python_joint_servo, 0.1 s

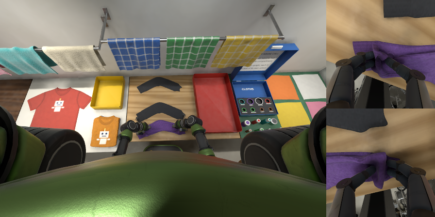R joints -7 -19 86 43 -62 88, 307 -129 18, -1 -2 -100, -17 -98 2, 23, tips 0 -19 142, 12 22 145, -12 22 144. L joints -3 -23 89 43 -55 94, 287 150 19, -1 2 -100, 39 -92 -3, 23, tips 0 19 142, 12 -21 144, -12 -21 144. Torso joints 816. Base. Head 0 69. Camera 87 0 1015, 36 0 -93, 0 -100 0
right.servo_j([-0.124, -0.324, 1.496, 0.747, -1.079, 1.536])
right.gripper.move(0.023)
right.move_thumb(0.000, -0.019, 0.142)
right.move_index(0.012, 0.022, 0.145)
right.move_middle(-0.012, 0.022, 0.144)
left.servo_j([-0.060, -0.410, 1.560, 0.747, -0.964, 1.649])
left.gripper.move(0.023)
left.move_thumb(0.000, 0.019, 0.142)
left.move_index(0.012, -0.021, 0.144)
left.move_middle(-0.012, -0.021, 0.144)
torso.move(0.816)
base.move(0.000, 0.000, 0.000)
head.move(0.001, 1.199)

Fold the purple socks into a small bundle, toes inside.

right.servo_j([-0.135, -0.320, 1.490, 0.745, -1.070, 1.544])
right.gripper.move(0.009)
right.move_thumb(0.000, -0.012, 0.141)
right.move_index(0.012, 0.015, 0.143)
right.move_middle(-0.012, 0.014, 0.143)
left.servo_j([-0.074, -0.405, 1.551, 0.744, -0.954, 1.659])
left.gripper.move(0.009)
left.move_thumb(0.000, 0.013, 0.141)
left.move_index(0.012, -0.014, 0.143)
left.move_middle(-0.012, -0.014, 0.143)
head.move(0.002, 1.197)
